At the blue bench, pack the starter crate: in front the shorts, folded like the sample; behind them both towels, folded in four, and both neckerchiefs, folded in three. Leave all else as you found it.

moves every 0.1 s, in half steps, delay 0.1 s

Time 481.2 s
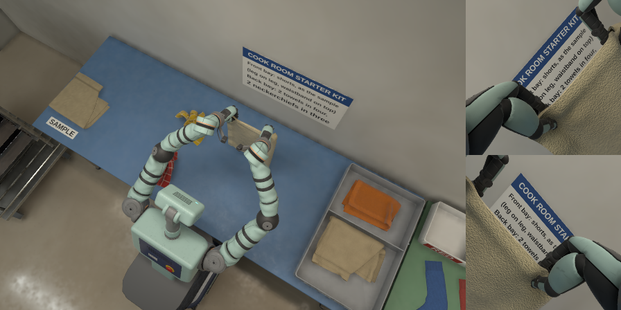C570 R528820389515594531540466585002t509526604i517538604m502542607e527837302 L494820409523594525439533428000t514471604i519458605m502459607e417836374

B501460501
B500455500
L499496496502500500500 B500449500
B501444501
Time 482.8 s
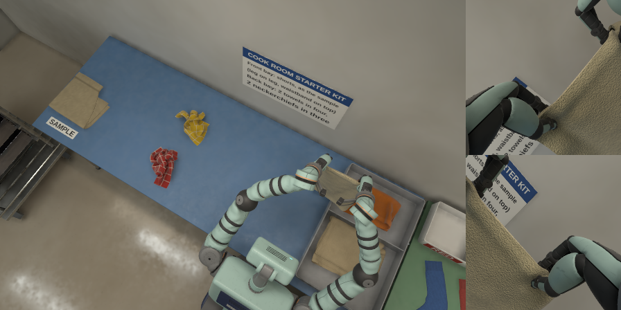C570 R619820336514594531540466585002t509526604i517538604m502542607e617837250 L586820356522594526439534428000t514471604i519458605m502459607e507836321

B501442500
B501446500
B501451501
B501457501
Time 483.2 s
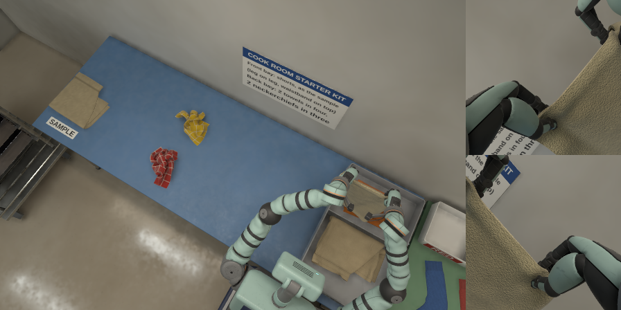C570 R642820323514594531540466585002t509526604i517538604m502542607e640837237 L608820343522594526439534428000t514471604i519458605m502459607e529836308

B501462500
B500468500
B500475500
B500482500
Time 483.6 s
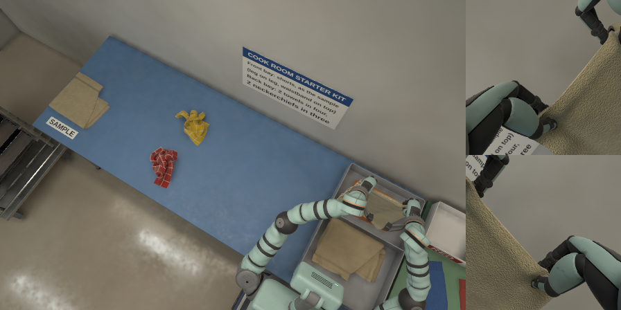C570 R656820315514594531539466585002t509526604i517538604m502542607e655837229 L623820335522594526440534428000t514471604i519458605m502459607e544836299

B500488500
hold
hold
hold
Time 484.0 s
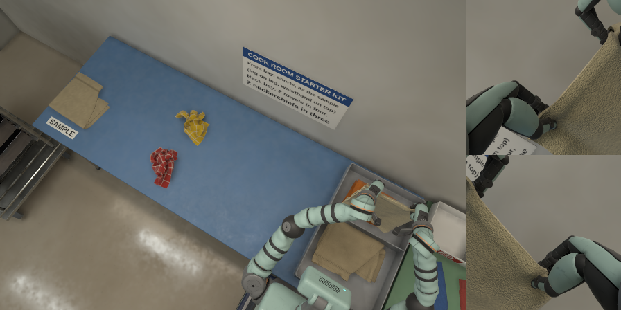C570 R661820312514594531539466585002t509526604i517538604m502542607e659837226 L628820332522594526440534428000t514471604i519458605m502459607e549836297

hold
hold
hold
hold
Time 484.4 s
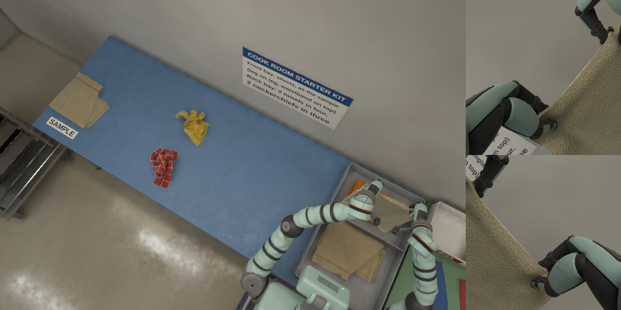C570 R661820312514594531539466585002t509526604i517538604m502542607e660837226 L627820332522594526440534428000t514471604i519458605m502459607e549836296

hold
hold
hold
hold
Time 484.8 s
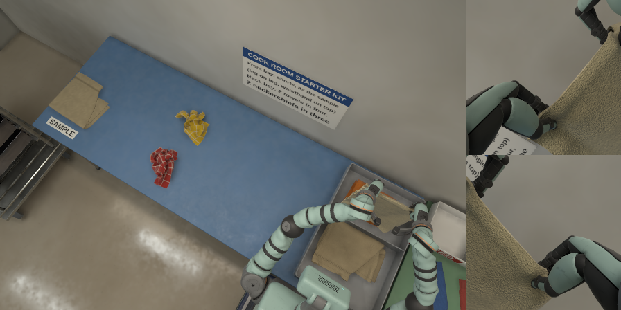C570 R661820312514594531539466585002t509526604i517538604m502542607e660837226 L627820332522594526440534428000t514471604i519458605m502459607e549836296

hold
hold
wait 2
R500502498498500500500 L500502498500500502500
R506506499496502499500 L506508499499500504500
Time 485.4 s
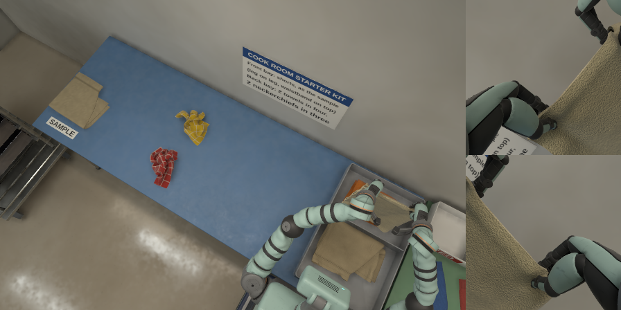C570 R661820312514594531539466585002t509526604i517538604m502542607e660837226 L627820332522594526440534428000t514471604i519458605m502459607e549836296

R512512498494502501500 L512514498497502508500
R514518498491502503500 L516518499496502510500
R513520496491502503500 L515520496496500510500
R511520494490502502500 L511522494495500509500
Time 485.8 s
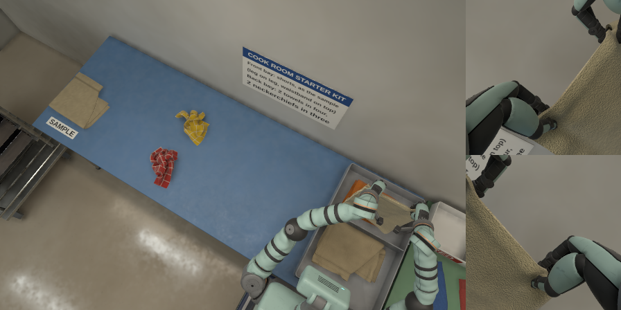C570 R664824312514596525541471587002t509526604i517538604m502542607e660838227 L631824332516596523437528427000t514471604i519458605m502459607e555836291

R509520493489502504500 L509522493493502507500
R509520495491502505500 L507522493493502507500t504465481
R507522495491500507500 L505524493491500507500
R507522493489500506500 L503524492491500505500
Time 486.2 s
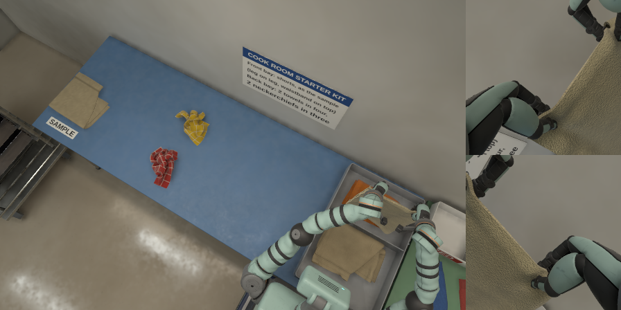C570 R667829311511598518543479588002t509526604i517538604m502542607e661840227 L634829331510598518435520427000t514472604i519459605m502459607e559836286

R503518492491500505500 L501520494493500503500
R499512496495500503500 L496514497493500503500
R498504498 L494506497
R496498497498500500500
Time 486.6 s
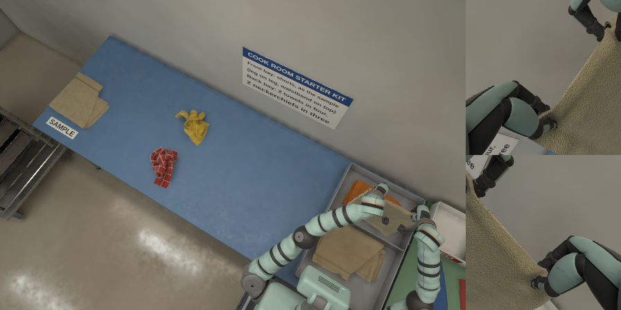C570 R668834310507599513543485589002t509526604i517538604m502542607e662841227 L635833330508599512435514426000t514472604i519459605m502459607e561837285

R496496497
L492500497
hold
hold
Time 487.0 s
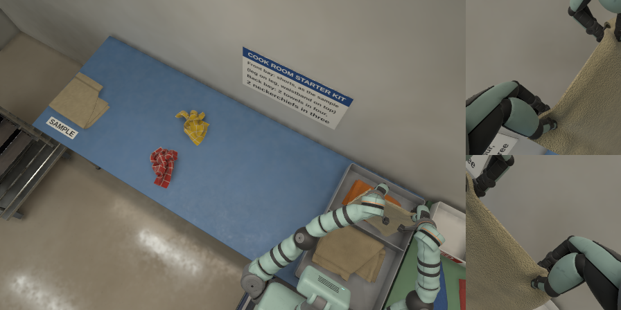C570 R668834310507599512543486589002t509526604i517538604m502542607e662841227 L635834330507599512435514426000t514472604i519459605m502459607e561837285

hold
hold
hold
L492500497
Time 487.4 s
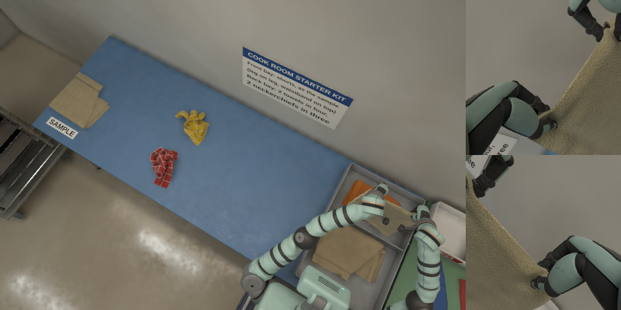C570 R668834310507599512543486589002t509526604i517538604m502542607e662841227 L635834330507599512435514426000t514472604i519459605m502459607e561837285

hold
hold
L492498497
hold
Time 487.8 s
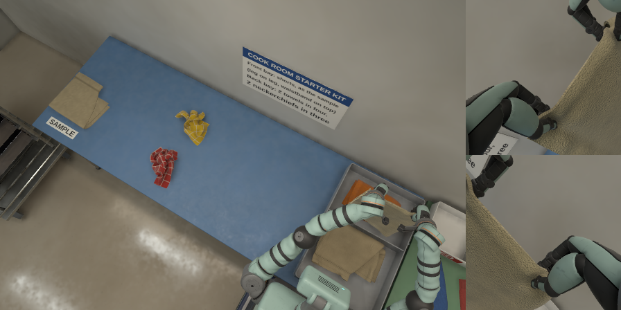C570 R668834310507599512543486589002t509526604i517538604m502542607e662841227 L635834330507599512435514426000t514472604i519459605m502459607e560838286

hold
hold
hold
R498498500 L494500499
R501504504 L499506504502500500500
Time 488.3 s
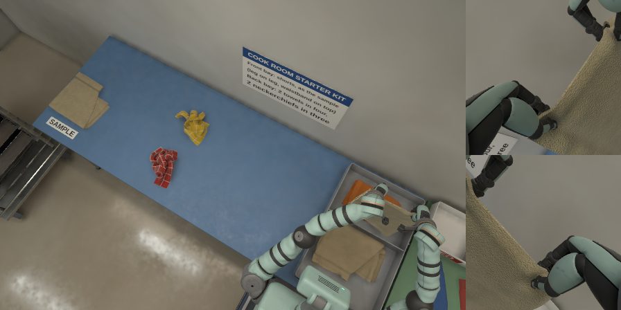C570 R668834310507599512543486589002t509526604i517538604m502542607e662841227 L635834330507599512435514426000t514472604i519459605m502459607e560838286

R507510509504500499500 L505512509504500499500
R513520518509500495500 L509520518507500495500
R516526525511500494500 L512528524509500493500
R516530529511500492500 L512532528513500492500
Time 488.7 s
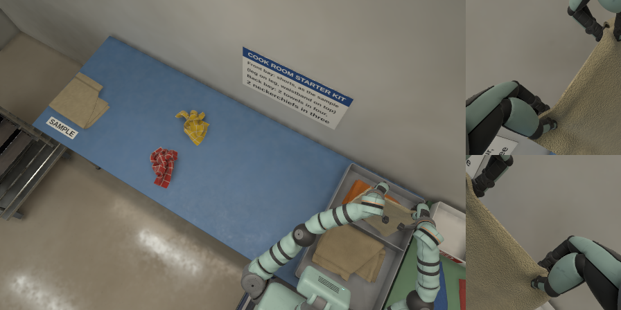C570 R671838314509598516543481588002t509526604i517538604m502542607e664843228 L638837333509598516435518426000t514471604i519459605m502459607e560840289

R514530528514500490500 L512532528516500490500
R514526526516500490500 L512530528516500490500
R514524526518500491500 L514528528516500490500
R516526529518500489500 L514526528516500488500
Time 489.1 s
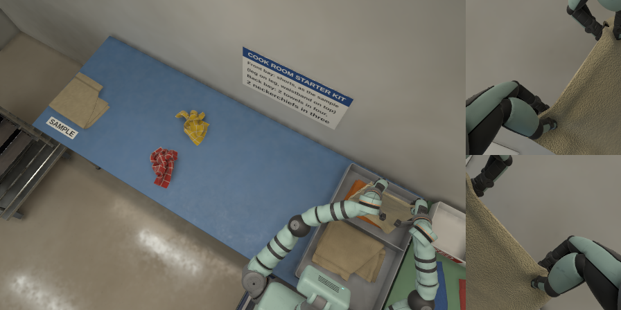C570 R676845322517594529541467585002t509526604i517538604m502542607e669851227 L642846342516594529437533429000t514471604i519458605m502459607e557850300

R517526531518500489500 L515526531516500488500
R517526531518500491500 L515526533518500489500
R516526529518500491500t508536482m503483490 L515526531518502489500
R516526529516500490500 L513528530516502490500
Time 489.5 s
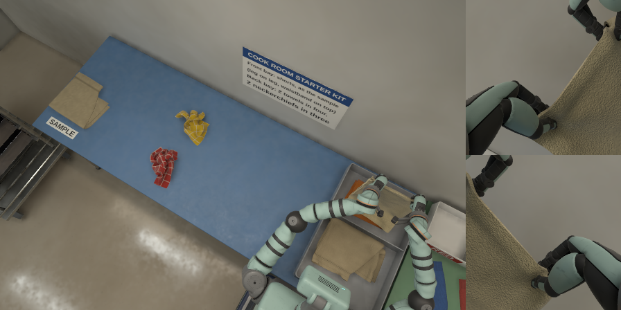C570 R680851329523589539538455581002t509526604i517539604m502542607e671856227 L646851348523589539440545434000t514471604i519458605m502459607e556855304

R517528531513500492500 L513528530513500492500
R519530533513500492500 L517528533511500492500
R519530535511500492500 L519532535511500494500
R519530533511500494500 L517532533511500494500
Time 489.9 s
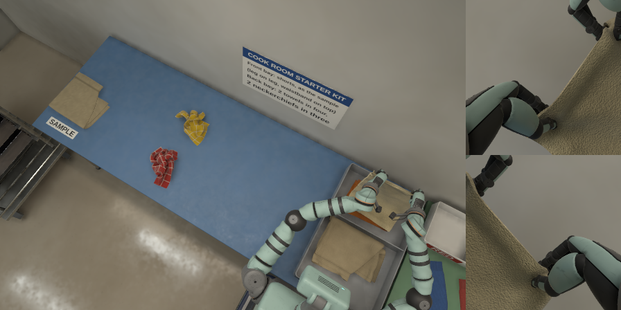C570 R684858337529583548535445575002t509527604i518539604m503543608e673863229 L651858356529583548443555439000t514471604i519458605m502459607e556860306

R518532529511500494500e496522515 L513532530511500494500
R511532522511500494500e498524510 L509532522509500493500
R504534513509500495500 L502534510509500493500
R499540504502500498500 L499540506502500498500m503516490
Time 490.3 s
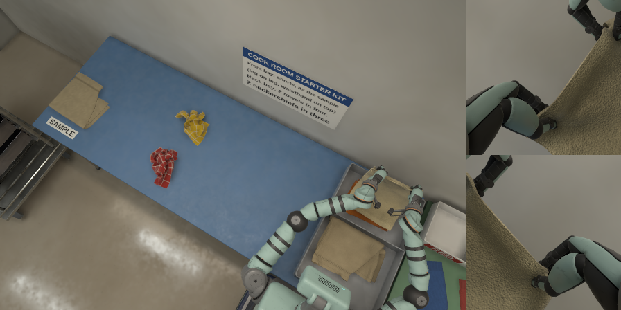C570 R688867343532578554532437571002t509527604i518539605m503543608e673869232 L655867363532577554446562444000t514471604i519458605m502459607e558867307

R498542500496500501500 L498544502496500501500e501518504
R498546498493500505500 L494546497493500503500
R497546495493500505500 L493546495491500505500
R495540495489500506500 L493542495489500506500
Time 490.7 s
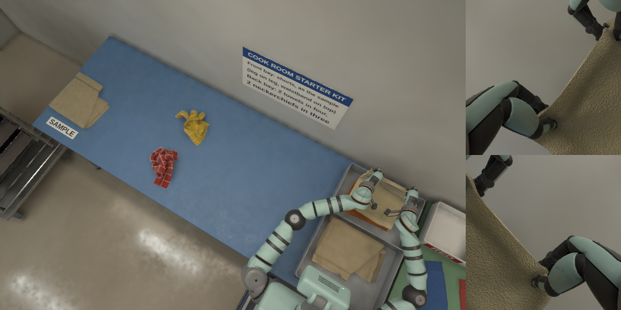C570 R689876344531580552534440573002t509527604i518539605m503543608e674873231 L655876363531580551445559441000t514471604i519458605m503459607e557870308

R493536493487500508500 L493536493487500508500
R490530486484500510500e497498506 L488530486484500510500
R487526480482500511500 L485528479482500511500
R484522475480500511500 L482526475482500511500
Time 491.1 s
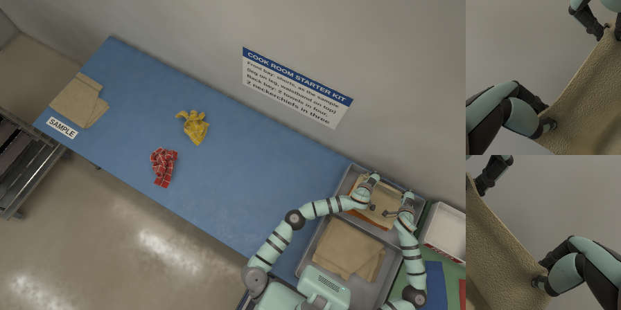C570 R687885341525587542537451579002t509527604i518539604m503543608e674874231 L654885361525587542441549435000t514471604i519458605m503459607e558873309

R482522473480500511500 L480522473480500511500
R482520473480500511500 L480520473480500513500
R482518473480500513500 L480520473480500513500
R482516475480500513500 L480518475480500511500
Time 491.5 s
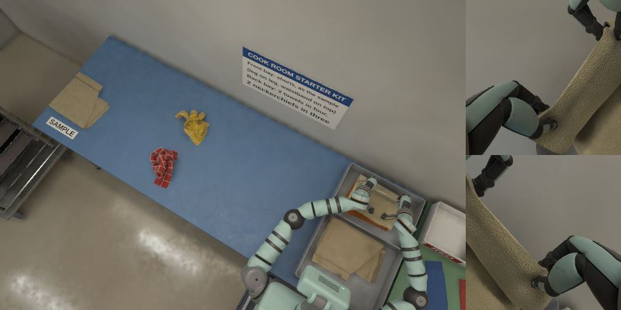C570 R684891335517594529541466585002t509527604i518539604m503543607e675873230 L650891355517594529437533429000t514471604i519458605m503459607e557874309

R482516475480500511500 L480516475480500511500
R482514473480500511500 L480514473480500513500
R484512473482500511500 L482512473482500513500
R485508477484500510500 L485508477484500510500
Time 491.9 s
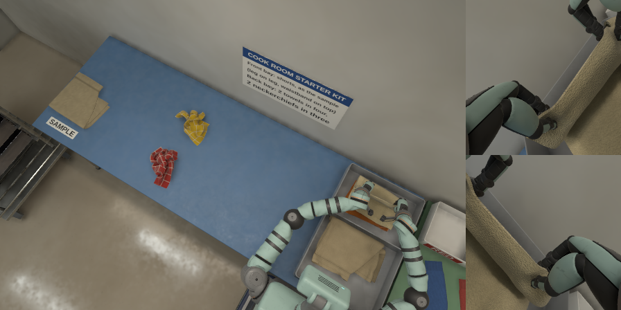C570 R680896329509599515543483589002t509526604i517538604m503542607e675872229 L647896349508599514435516426000t514471604i519458605m503459607e557875310

R488504484489500508500 L486504484489500506500
L489502490
hold
R496496497498500500500
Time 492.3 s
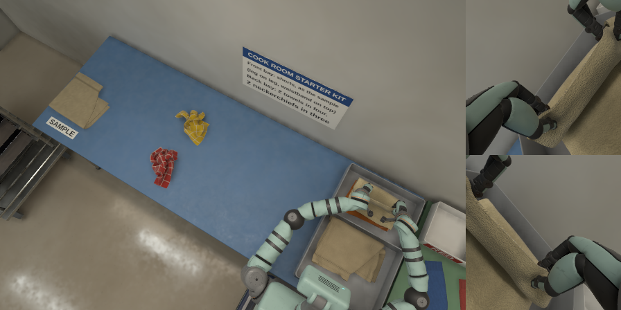C570 R678897327504600508544491589002t509526604i517538604m503542607e675872229 L645897346504600508435509425000t514471604i519459605m503459607e557875310

hold
hold
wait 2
L498496500
hold
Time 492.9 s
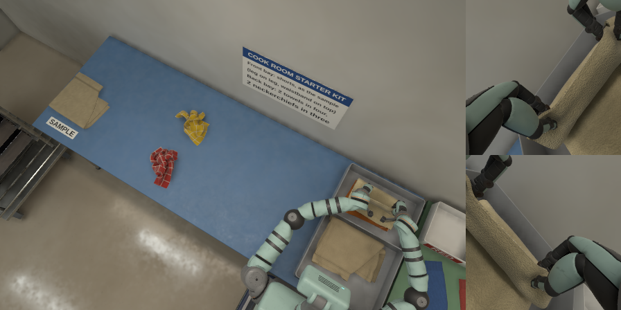C570 R678897327504600507544491589002t509526604i517538604m503542607e675872230 L645897346504600508435509425000t514471604i519459605m503459607e557875309

hold
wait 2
L496496499
hold
R497498495 L495498495
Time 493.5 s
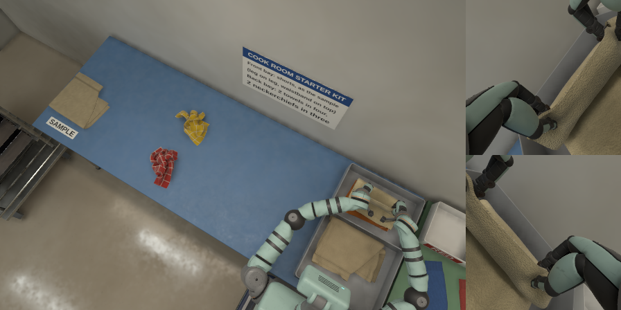C570 R678897327504600507544491589002t509526604i517538604m503542607e675872230 L645897347504600508435509425000t514471604i519459605m503459607e557875309

R495504491502500498500 L493504491502500498500
R492510487505500497500 L492510487505500497500e486508510
R491514482507500495500 L489516482507500495500
R491518480509500495500 L487518480507500495500
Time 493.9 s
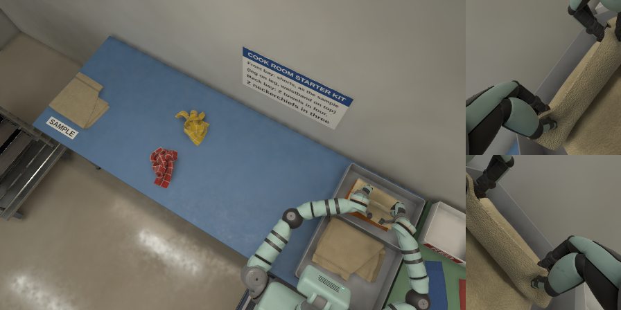C570 R678899325506599510544488589002t509526604i517538604m503542607e676872227 L645899345506599511435512425000t514471604i519459605m503459607e555876311

R489520480509500495500 L487520480507502495500
R487520480509498495500 L487520480509502495500
R487518480509500493500 L487520482509500493500
R487518480511500494500 L485520479511500494500
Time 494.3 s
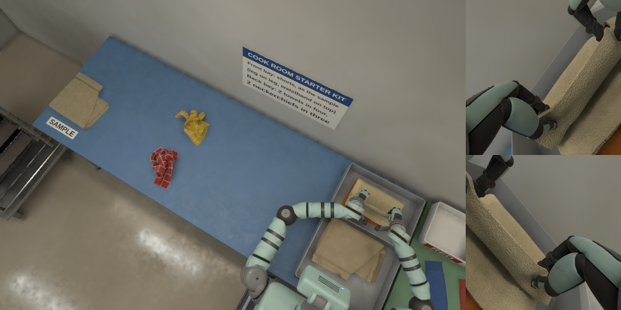C570 R676905320511598518543479588002t509526604i517538604m503542607e680876220 L643905341511598518435521427000t514471604i519458605m503459607e548881315

R487520482511500494500 L485518479511500494500
R488516484509500493500 L487516482509500493500
R490512486507500495500 L490512488507500495500
R491506491505500497500 L491508493505500497500
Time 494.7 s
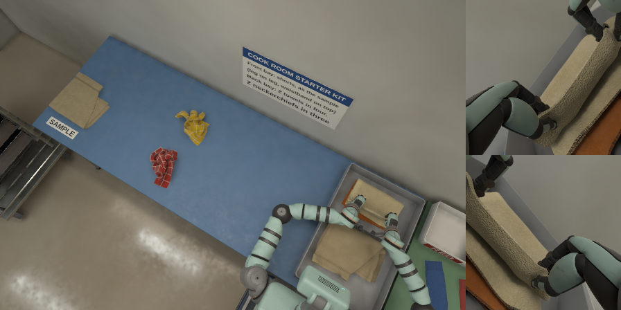C570 R674909318515596525542471586002t509526604i518539604m503543607e682878216 L641909337515596525437529428000t514471604i519458605m503459607e545884317

hold
hold
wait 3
R500498500 L498496500
hold
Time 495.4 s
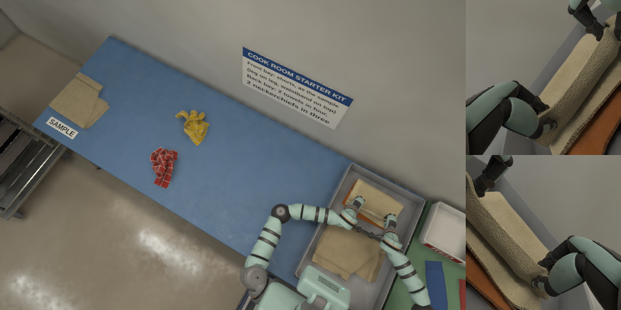C570 R673909317516595526541469586002t509527604i518539604m503543607e683879215 L640910337516595526437531429000t514471604i519458605m503459607e544885318

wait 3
Rt507532485i498482490m502487492 Lt503469485i496522488m502512493
Rt505514495i500501499m501503497 Lt501488495i499502498m501496498
Rt503491501i500523502m501519499 Lt499511500i500481501m500480499
Rt503482501i500530501m501524500 Lt499520501i500475501m501475499
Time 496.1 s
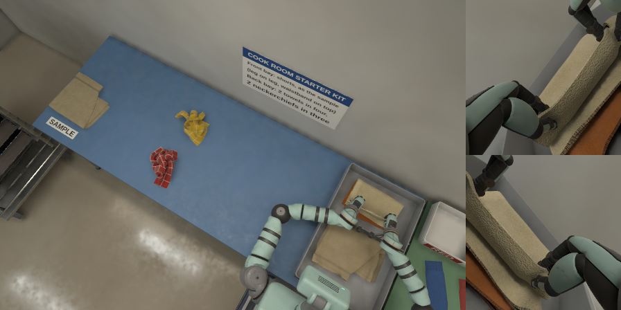C570 R674910317516595526541469586003t509527604i517540605m503544607e683879215 L640909337516595526437531429001t514471604i519457606m503458607e544885318

R496496497t503478500i499528499m501520498 Lt499523500i499477498m501479498
Rt501486500i500516499m500513499 Lt499515500i499484498m501486499
Rt500495499i500505499 Lt500505500i499493499
Rm500502500 Li500498500m500497500
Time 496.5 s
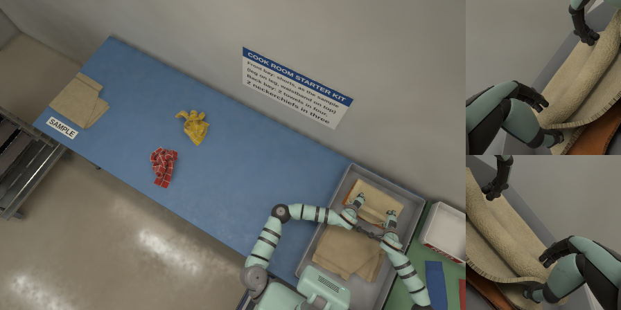C570 R673910317516595526541469586049t513508604i517571605m504569605e683879215 L640910337516595526437531429048t513492604i518431605m504431605e544885318

Rt500501500i500499500 Lt500499500
Li500501500
hold
L497496495
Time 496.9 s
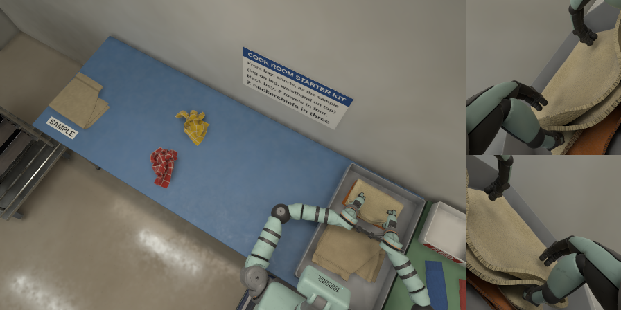C570 R673910317516595526541469586049t513509604i517570605m504570605e683879215 L640909337516595526437531429049t513491604i518430605m504430605e544885318

R496496497
hold
R497496495 L496498497
hold
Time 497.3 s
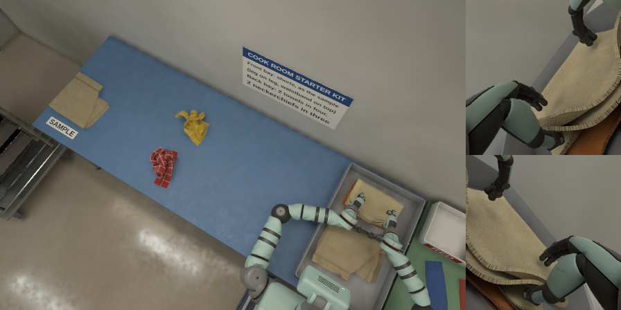C570 R673910317516595526541469586049t513509604i517570605m504570605e683879214 L640909337516595526437531429048t513491604i518430605m504430605e544885318

L496496497
L496496497
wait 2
R495496495500500502500 L495496495500500502500
R491496491498500502500 L491496491497500504500
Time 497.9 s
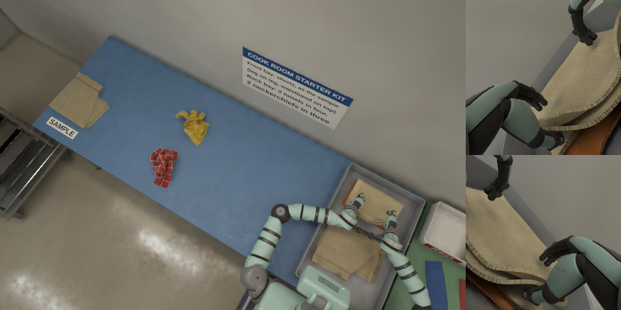C570 R673910316515595526542470586049t513509604i517570605m504570605e683879214 L640910336516595526437530429048t513491604i518430605m504430605e544885318

R488494486493500503500 L488494484493500503500
R487490482491500505500 L487492482491500505500
R488488484491500505500 L488490484491500505500
R490488486491500505500 L490486486491500505500
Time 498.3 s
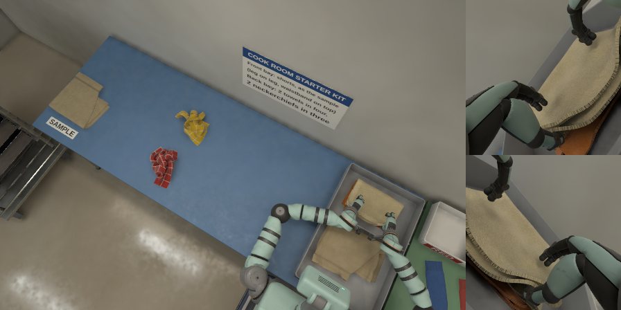C570 R671909313513597522542475587049t513509604i517570605m504570605e683878213 L638909333513597522436525427048t513491604i518430605m504430605e544884318

R492480489491500507500 L492478489491500507500
R493468491491500507500e495476507 L493470491489500506500
R493458491489500506500 L493460491489500506500
R493450491489500506500 L493450491489500506500
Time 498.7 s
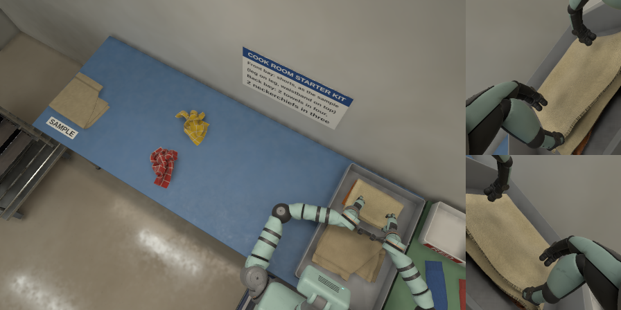C570 R670904311508599515543483589049t513509604i517570605m504570605e683874213 L637904331508599514435516426048t513491604i518430605m504430605e544881318

R491448493489500506500 L491446491491500507500
R491448491491500505500 L489448490491500505500
R490446486493500503500 L485448490493500503500
R488446484493500503500 L482446487495500503500
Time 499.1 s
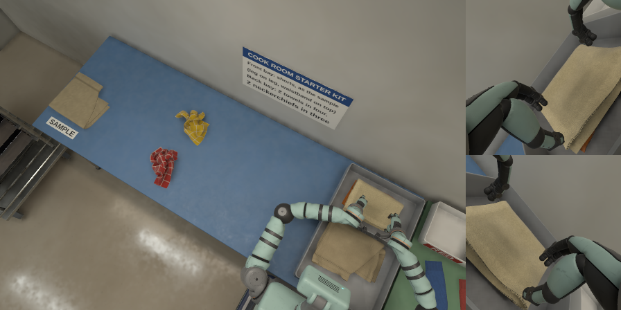C570 R669894309504600507544492590049t513509604i517570605m504570605e681867215 L635893329504600507434508425048t513491604i518430605m504430605e546874316

R487444482493500503500 L478444486495500503500
R487440480495500503500 L476442486493500503500
R485438479495500503500 L474438486493500503500
R483440477496500501500 L472438485495500503500
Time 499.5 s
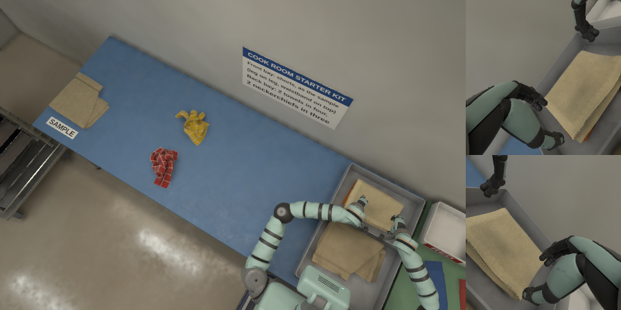C570 R666880304501600503544497590049t513509604i517570605m504570605e679860214 L630880325501600502434503425048t513491604i518430605m504430605e545864315

R485450481496500501500 L474450486
R490462486496500501500 L480464489498498502500
R493478493 L489480494
R496492497 L496492499
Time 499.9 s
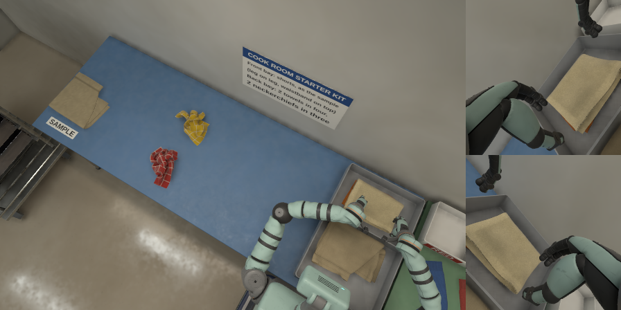C570 R664872301500600500544500590049t513509604i517570605m504570605e677856214 L626872323500600501435501424048t513491604i518430605m504430605e543859314

L498496500
hold
hold
B500502500
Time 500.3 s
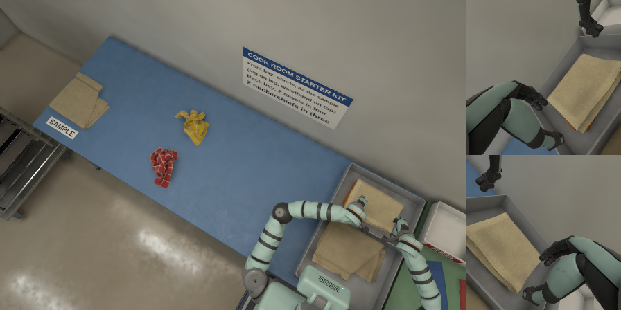C570 R664872301500600500544500590049t513509604i517570605m504570605e677855214 L626872323500600500435500424048t513491604i518430605m504430605e543859314

B499507500
R496496499 B498513500
B497517500
B496522500
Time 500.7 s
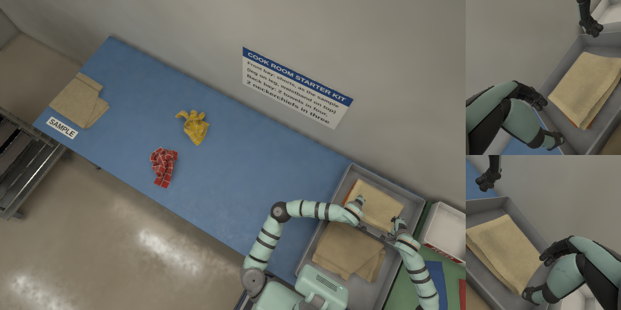C570 R661872302500600500544500590049t513509604i517570605m504570605e674855215 L623872325500600501435500424048t513491604i518430605m504430605e540859315

B496527500
B496532500
B495536500
B493540500
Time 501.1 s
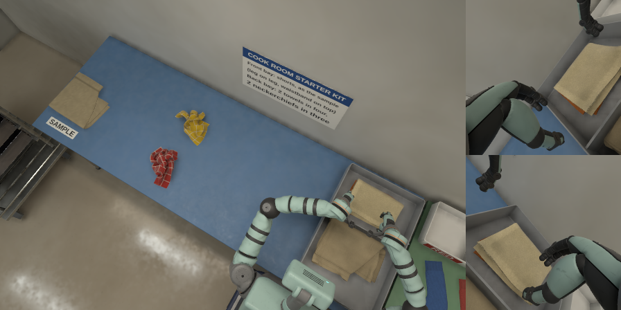C570 R649872307500600500544500590049t513509604i517570605m504570605e664855220 L611872329500600501435500424048t513491604i518430605m504430605e529859319

B493544500
B493548500
B492552500
B491556500
